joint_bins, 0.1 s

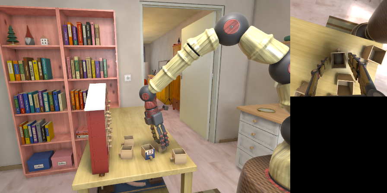R joints 37 16 26 90 -15 57 -47, 430 -371 50, -25 -9 -97, -34 94 0, 70. Torso joints 62. Base. Camera 650 369 448, -19 -96 -19, -98 20 -2

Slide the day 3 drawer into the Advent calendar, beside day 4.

130 126 129 130 130 124 126 136 128 128 128 128
